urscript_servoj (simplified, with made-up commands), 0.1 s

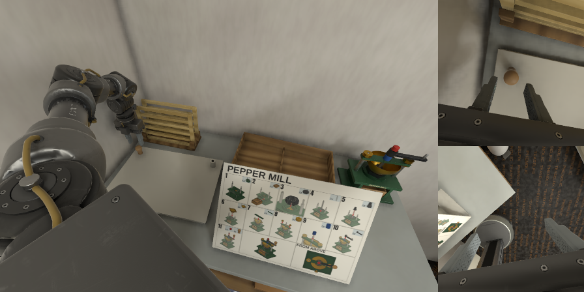R joints 128 43 -125 102 -77 25 143, 516 -367 1165, 0 0 -100, 0 -100 0, 110. L joints 85 73 -124 46 -59 25 98, 354 785 909, -1 0 -100, 47 -88 0, 46. Torso joints 827. Base. Head 42 44. Camera 111 55 1527, 53 48 -70, 67 -74 0
right: servoj([2.2264, 0.7483, -2.1802, 1.7723, -1.3486, 0.4286, 2.4977])
right: rq_move(0)
left: servoj([1.4841, 1.2676, -2.1727, 0.7950, -1.0317, 0.4364, 1.7125])
left: rq_move(148)
set_torso([0.827])
set_base([0.000, 0.000, 0.0000])
set_head([0.7332, 0.7684])

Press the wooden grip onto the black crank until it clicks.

left: servoj([1.4869, 1.2679, -2.1727, 0.7966, -1.0333, 0.4337, 1.7130])
set_base([0.000, 0.000, 0.0003])
